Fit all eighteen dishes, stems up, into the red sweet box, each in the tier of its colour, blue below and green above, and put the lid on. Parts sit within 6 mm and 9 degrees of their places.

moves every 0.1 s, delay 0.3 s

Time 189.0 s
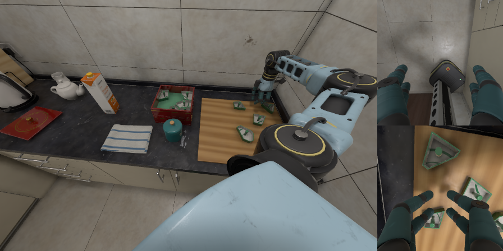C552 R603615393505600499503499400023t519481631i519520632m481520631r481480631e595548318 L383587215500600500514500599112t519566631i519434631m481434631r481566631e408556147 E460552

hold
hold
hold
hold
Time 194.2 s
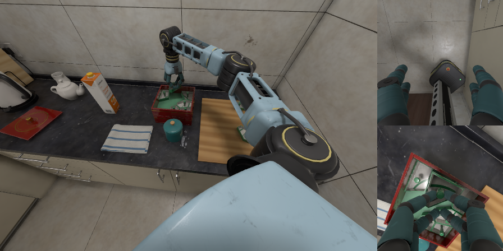C552 R479596402498600506591500540010t519488631i519513631m481507629r481491629e534549344 L383587214500600500514500599112t519566631i519434631m481434631r481566631e409556146 E460552

Rt500503499m500502500
Ri500495498r500498501
Rm500502501r500498501
R502499499
Ri500494498m500499500r500500499
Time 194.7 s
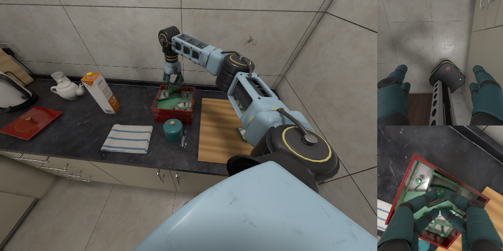C552 R479596402498600506591500540010t519487631i519514632m481510630r481490630e534549344 L383587214500600500514500599112t519566631i519434631m481434631r481566631e409556146 E460552

Rm500499500
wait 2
R501502500500503501500t500504498m500499499r500501500
R501505501500505501500i500493497
R501514501500505500500
R501522500t500505498i500491496m500498499r500503499
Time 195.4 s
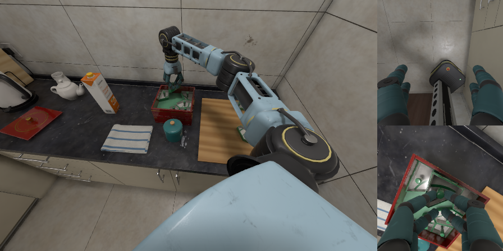C552 R479596402498600506592500540010t519487631i519514631m481510630r481490629e534549344 L383587214500600500514500599112t519566631i519434631m481434631r481566631e409556146 E460552

R501527499t500507498i500489496m500496499r500505499
R501527499t500508497i500488495m500495498r500505498
R501523500
R500517500t500507498i500489496m500498499r500502499
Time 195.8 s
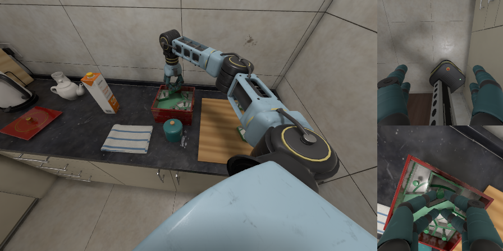C552 R479601403498600506593500536009t519487631i519513631m481508629r481492629e534552344 L383587215500600500514500599112t519566631i519434631m481434631r481566631e409556146 E460552

R500512501t500506498i500491497m500499500r500501500
R501508501i500493498
R501505501t500507497i500495499m500499500r500499500
Ri500496499m500501500r500499500
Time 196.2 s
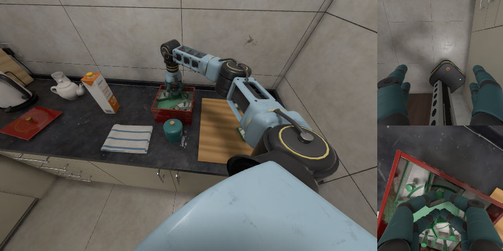C552 R479608403498600506593500536009t518486632i519511630m481507628r481493628e533554344 L383587215500600500514500599112t519566631i519434631m481434631r481566631e409556146 E460552

Rt500506498
Rt500507498i500494498m500499500r500501500
Rt500508497i500491497m500497499r500503499
Rt500509497i500490497m500496499r500504499
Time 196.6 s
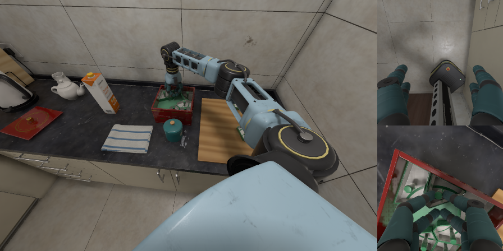C551 R478609404498600507593500536009t518487631i519512631m481507629r481492629e533555345 L383588215500600500514500599112t519566631i519434631m481434631r481566631e408556147 E460552

R502498500t500508497i500491497r500503499
R502489500m500498499r500502499
R502481500
R502475500t500507498i500493498m500500499r500501500
R501477499t500506498i500492497r500500499
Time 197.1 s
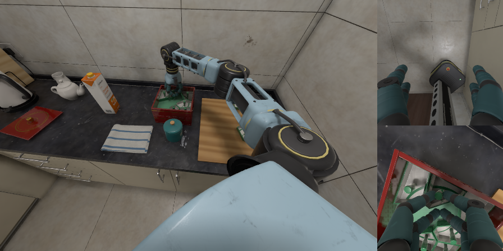C552 R479609403498600507593500536009t518487631i519512631m481506629r481493629e533554344 L383587215500600500514500599112t519566631i519434631m481434631r481566631e409556147 E460552

R501485499t500505499r500499500
Rt500504499i500492497m500501500
hold
Rm500501501r500499501
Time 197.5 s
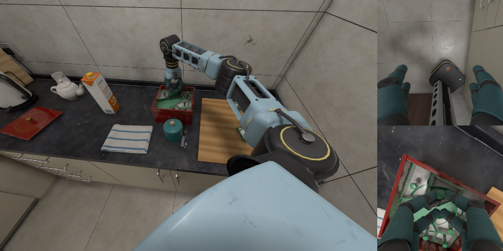C552 R479602403498600506593500536009t518488631i519514632m481507628r481492628e533551344 L383587215500600500514500599112t519566631i519434631m481434631r481566631e409556146 E460552

Rt500503499i500493498
R501498499m500501501r500499501
R501487499i500494498
R504477498t500502499m500502501r500498501
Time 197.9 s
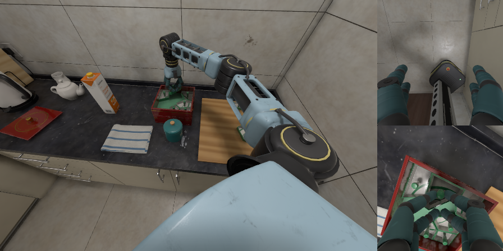C552 R479601403498600506593500536010t518488631i519514632m481508629r481491629e533551344 L383587214500600500514500599112t519566631i519434631m481434631r481566631e409556146 E460552

R519474495i500495498
R537480490501500500500i500496498m500503500r500497500
R552489486501500500500m500502500r500498500
R559495484i500495498m500500499r500500499
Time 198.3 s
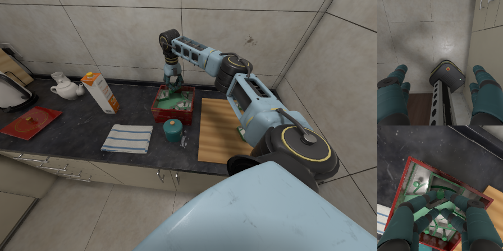C552 R480596403498600506593500536010t518487631i519514632m481510630r481490630e535549344 L383587214500600500514500599112t519566631i519434631m481434631r481566631e409556146 E460552

R561498484501500500500t500505498i499491496m500496498r500504498
R560499484501500500500t500507497i499488495m500493497r500507497
R560500483501500500500t500508497i499487495m500492498r500507498
R559502483501500500500i499486495m500494498r500506498
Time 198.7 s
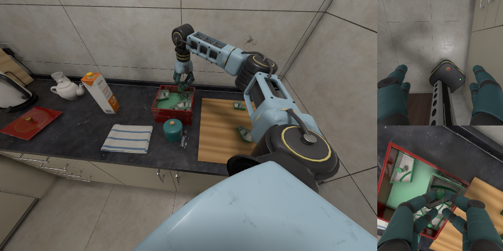C552 R497593398497600508593499536010t518488631i519514631m481510629r481489629e555550343 L383587214500600500514500599112t519566631i519434631m481434631r481566631e408556146 E460552

R556511484501500500500
R550523486501500500500i499488495r500504498
R540538489t500506497m500498499r500502499
R529548492501500500500t500506498i499490496m500499500r500501500
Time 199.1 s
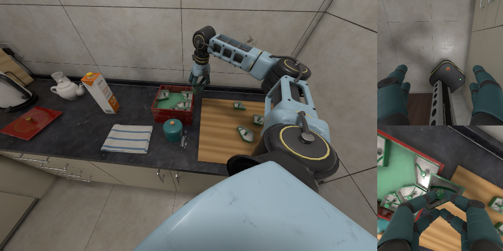C552 R516594393497599510593499536009t518488631i519513631m481506628r481493628e574550336 L383587215500600500514500599112t519566631i519434631m481434631r481566631e408556146 E460552

R521555494t500505498i499491496
R516555495501500500500t500506498i499490496
R511546496i499490496
R506534497
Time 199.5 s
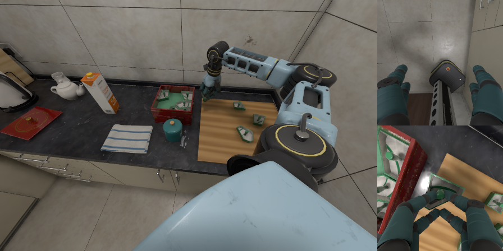C552 R527609390497599511593499536009t518488631i519513631m481507629r481492629e583551330 L383587215500600500514500599112t519566631i519434631m481434631r481566631e408556146 E460552

R503523498
R501516499t500505499i499491497m500499500r500501500
R500509499i499491497
Ri499491497m500500499
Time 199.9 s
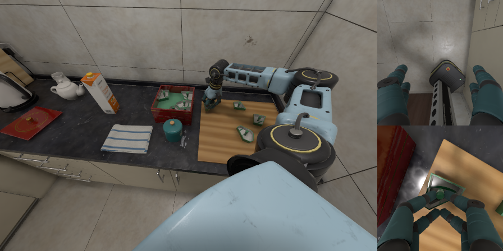C552 R530623389497599511593499536009t518488631i519513631m481507629r481492629e584552330 L383587215500600500514500599112t519566631i519434631m481434631r481566631e408556146 E460552

Rt500504499i499492497m500501500r500499500
Rt500502499i499494497m500503500r500498500
Ri499495498m500503501r500497501
Rt500501499i499495498m500503501r500497501
